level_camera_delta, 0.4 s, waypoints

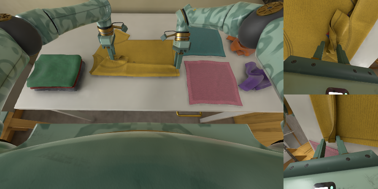R 190 474 352, 0 79 -61, 1 61 79, 32. L -164 475 423, 0 98 -21, 0 -21 -98, 36. Base. Head 0 69. Camera 1288, 0 93 36, 100 0 0

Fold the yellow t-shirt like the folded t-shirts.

R501474527531500500500 L500470523520500500500 B500500500
